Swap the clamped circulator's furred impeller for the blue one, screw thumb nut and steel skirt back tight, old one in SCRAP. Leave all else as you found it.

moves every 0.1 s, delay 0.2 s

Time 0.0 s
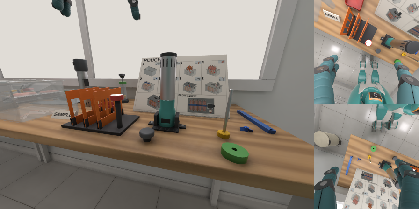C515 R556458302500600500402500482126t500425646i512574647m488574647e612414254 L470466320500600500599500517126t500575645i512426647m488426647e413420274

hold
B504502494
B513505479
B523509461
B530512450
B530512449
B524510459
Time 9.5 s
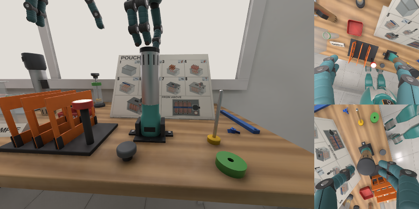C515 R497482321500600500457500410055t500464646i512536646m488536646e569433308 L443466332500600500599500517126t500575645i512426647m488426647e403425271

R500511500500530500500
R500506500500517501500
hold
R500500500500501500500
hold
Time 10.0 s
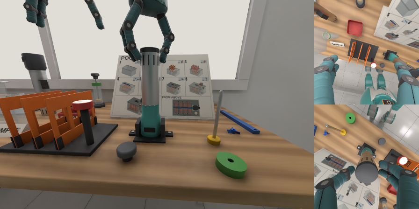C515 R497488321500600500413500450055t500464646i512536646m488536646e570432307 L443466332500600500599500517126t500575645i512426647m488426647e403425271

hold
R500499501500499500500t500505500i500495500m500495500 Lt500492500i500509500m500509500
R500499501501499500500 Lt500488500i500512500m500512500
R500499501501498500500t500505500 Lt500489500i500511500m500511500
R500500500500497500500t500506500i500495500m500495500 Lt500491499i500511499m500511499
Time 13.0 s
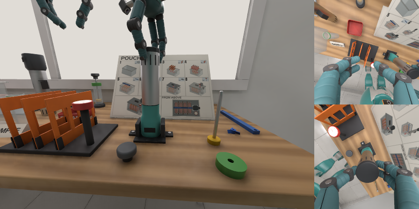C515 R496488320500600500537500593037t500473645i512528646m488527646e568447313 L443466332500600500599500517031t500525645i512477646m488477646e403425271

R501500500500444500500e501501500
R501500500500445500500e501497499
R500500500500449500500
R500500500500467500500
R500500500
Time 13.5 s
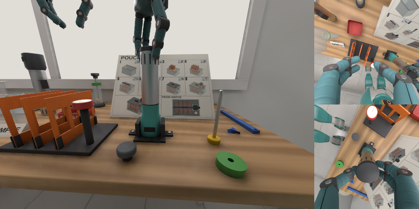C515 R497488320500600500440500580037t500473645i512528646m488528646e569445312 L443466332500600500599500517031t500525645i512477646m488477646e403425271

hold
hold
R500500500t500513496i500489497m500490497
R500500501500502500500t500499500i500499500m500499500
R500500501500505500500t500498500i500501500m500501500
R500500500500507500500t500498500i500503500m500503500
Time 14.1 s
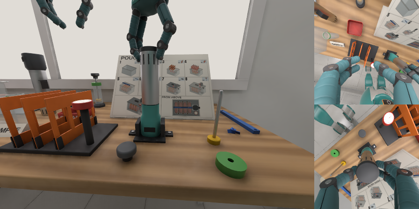C515 R497488321500600500420500560038t500473645i512528646m488528646e569446313 L443466332500600500599500517031t500525645i512477646m488477646e403425271

R501500500500514500500t500497500i500504500m500504500
R501500500500523500500t500495500i500506500m500506500e501494498
R500500500500538500500t500495500i500505500m500504500
R500500499500551500500i500503500
R500500499500558500500i500501500e501488496
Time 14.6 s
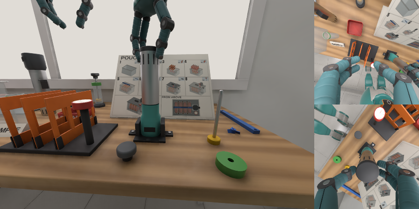C515 R497488321500600500440500580048t500467645i512533647m488533646e569445312 L443466332500600500599500517031t500525645i512477646m488477646e403425271

R500500499500559500500
R500500500500559500500
R499500500500559500500
R499500500500559500500
R499500500500560500500e500487495
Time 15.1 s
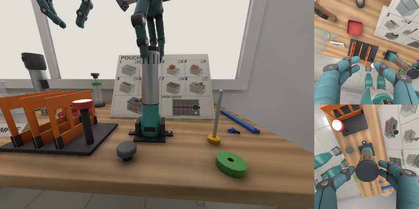C515 R497488320500600499541501591052t500465645i512535647m488534646e570440311 L443466332500600500599500517031t500525645i512477646m488477646e403425271

R500500500500560500500
R499499500501559500500
R499501500500559500500
R499500500500559500500e499489495
R500500501500559500500
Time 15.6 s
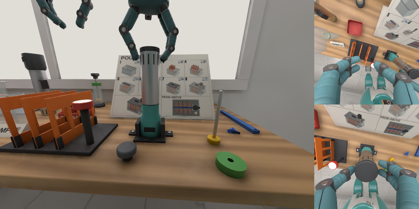C515 R496488320500600500600500505052t500465645i512535647m488534646e570435309 L443466332500600500599500517031t500525645i512477646m488477646e403425271

R500499501501560500500
R500500501501560500500e499486493
R500500501500559500500
R500500500500559500500
R500500500500559500500
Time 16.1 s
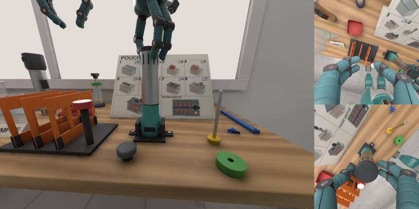C515 R496488321500600500549500413052t500465645i512535647m488534646e569429306 L443466332500600500599500517031t500525645i512477646m488477646e403425271

R500500500500559501500e498486492
R501500501500559500500
R501499501500560500500
R501500500501556500500
R501500500501535500500
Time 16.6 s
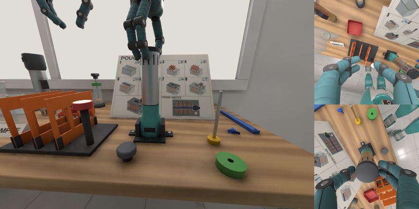C515 R496488321500600500445500416052t500465645i512535647m488534646e568422302 L443466332500600500599500517031t500525645i512477646m488477646e403425271

R500500500
hold
R500500500500500500500
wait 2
R500500500499499500500t500504500i500496500m500496500
Ri500495500m500495500
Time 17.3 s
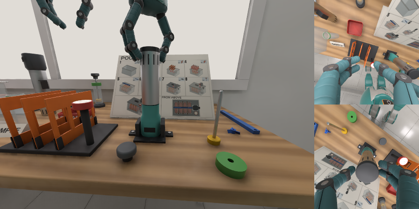C515 R497488321500600501416500446052t500465645i512535647m488534646e567419300 L443466332500600500599500517031t500525645i512477646m488477646e403425271

R500500500499498500500t500505500
R500500500500497500500t500504500i500495500m500495500
R500500500500496500500t500504500i500495500m500495500
R500500500500493500500t500504500i500495500
R500500501500486500500t500501500i500499500m500499500
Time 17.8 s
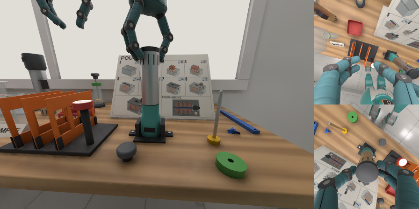C515 R497488321500600499417500444043t500469645i512530647m488530646e567419300 L443466332500600500599500517031t500525645i512477646m488477646e403425271

R500500500500478500500t500510497i500493498m500493498
R500500500500465500500t500519494i500485496m500485496e501505503
R500500500500452500500t500526491i500480494m500480494
R499500499500446500500t500525491
R499500499500445500500t500525491i500480494m500479494
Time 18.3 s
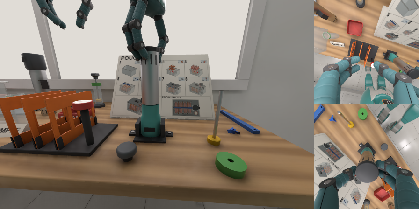C515 R497488321500600500442500419039t500472645i512528646m488528646e568421302 L443466332500600500599500517031t500525645i512477646m488477646e403425271

R500500499500445500500i500480494m500480494
R500500499499445500500e501509505
R500500498499445499500
R500500498500445499500
R501500498500445500500
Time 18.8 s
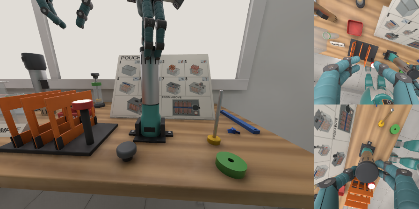C515 R496488321500600500537500407038t500472645i512527646m488527646e569427305 L443466332500600500599500517031t500525645i512477646m488477646e403425271

R501500498500445500500
R501500498500445500500e502509504
R501500498500445499500
R502500498500445499500
R502500498499445499500
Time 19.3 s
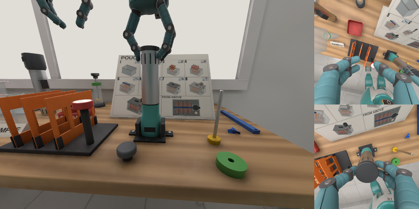C515 R496488321500600501599500483038t500472645i512527646m488527646e570433308 L443466332500600500599500517031t500525645i512477646m488477646e403425271

R502500499499445499500e501508503
R502500499500445499500
R502500499500445500500
R503500499500445500500
R502500500500445499500e499508503
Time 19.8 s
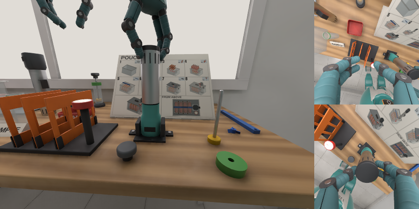C515 R496487321500600501567500574038t500472645i512527646m488527646e570438310 L443466332500600500599500517031t500525645i512477646m488477646e403425271

R502500500500445499500
R502499500500445499500
R502499501500445500500e500506502
R502498501500445500500
R501497501500448500500
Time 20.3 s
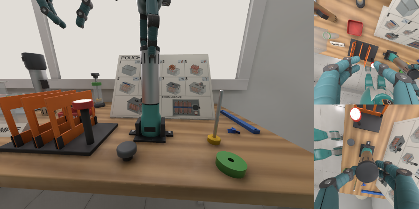C515 R497487321500600500472499596038t500472645i512527646m488527646e569443312 L443466332500600500599500517031t500525645i512477646m488477646e403425271

R501498500500467500500
hold
hold
R500500500500500499500
hold
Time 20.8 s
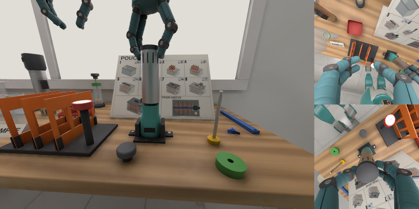C515 R497487321499600500417499555038t500472645i512527646m488527646e569447313 L443466332500600500599500517031t500525645i512477646m488477646e403425271

R500499500500500500500
R500498500
R500492500
R500483500
R500467500e497477493
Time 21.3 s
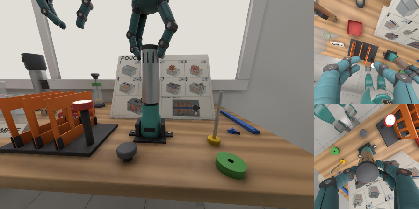C515 R497487321500600500417500555038t500472645i512527646m488527646e569446313 L443466332500600500599500517031t500525645i512477646m488477646e403425271

R500452500e495465488
R500442500e493457483
R501441498500503500500e491460482
R508451488500520500500e499471485
R516467477500538500500e512479486
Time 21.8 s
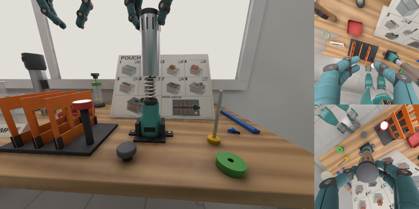C515 R497467321500600500417500555038t500472645i512527646m488527646e567433308 L443466332500600500599500517031t500525645i512477646m488477646e403425271

R525482467501548500500e527482484
R529495461500551500500e536486483
R527509463500551500500e535490484
R520520472500551500500e530494486
R512535483499552500500e523500491
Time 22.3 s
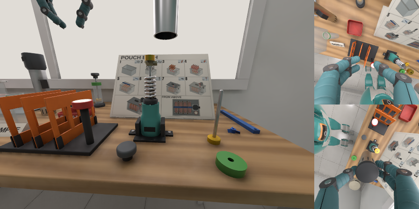C515 R507451308500600501468499595038t500472645i512527646m488527646e576420299 L443466332500600500599500517031t500525645i512477646m488477646e403425271

R506546492499552500500e516504496
R503553497500551500500e510506500
R501556499500551500500e506507503
R500557500500551501500e502509506
R500557500500551501500e498509507
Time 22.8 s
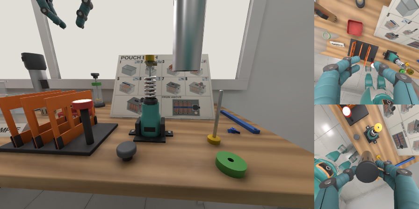C515 R513471299501600501558499581038t500472645i512527646m488527646e587420295 L443466332500600500599500517031t500525645i512477646m488477646e403425271

R500556500500550500500e494508508
R500553500500547500500
R500542500501538500500
R500531500501528500500
R500519500500515501500
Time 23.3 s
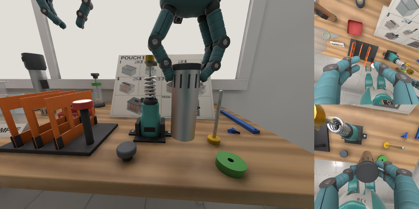C515 R513502299501600500600499503038t500472645i512527646m488527646e585425299 L443466332500600500599500517031t500525645i512477646m488477646e403425271

R500511500500505501500
R500505500
hold
R500500500
hold
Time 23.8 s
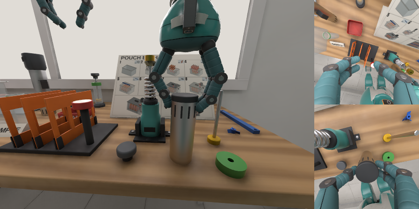C515 R513512299500600500597500477038t500472645i512527646m488527646e583428302 L443466332500600500599500517031t500525645i512477646m488477646e403425271

Rt500519494i500485496m500485496
Rt500507498i500495499m500495499
R500501500500501500500t500499500i500501500m500501500
Rt500498500i500502500m500502500
Rt500497500i500503500m500503500
Rt500496500i500504500m500504500
R500499500t500494500i500505500m500505500
